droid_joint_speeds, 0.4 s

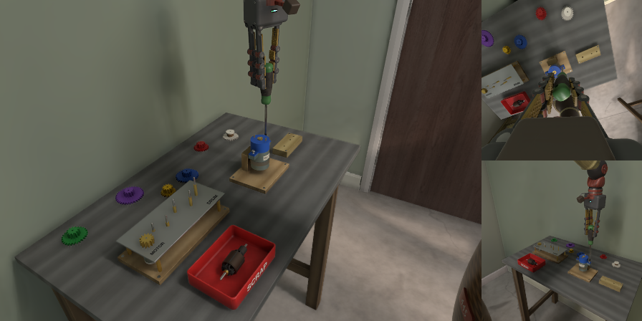R joints 32 27 26 66 0 61 4, 622 -361 266, 0 0 -100, -58 -81 -1, 32. Torso joints 260. Camera 440 419 550, 26 -80 -55, -96 -29 -3

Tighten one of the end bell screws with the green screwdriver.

[0.00, -0.01, 0.00, 0.01, -0.01, -0.02, 2.11, 1.00, 0.000]
